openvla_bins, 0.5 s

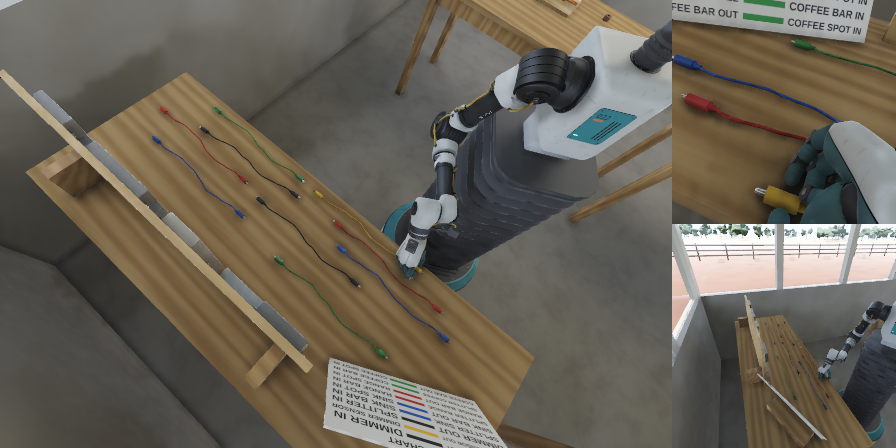R 267 156 1069, 25 61 75, -61 70 -37, 11, tips 18 28 105, 18 66 107, 6 43 74, -10 40 66, -22 39 60. Base. Camera 1009, 11 -38 -92

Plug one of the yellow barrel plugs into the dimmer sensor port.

128 127 125 128 128 128 15 128 132 128 128 124 128 128 128 128 128 128 128 128 128 128 128 128 128
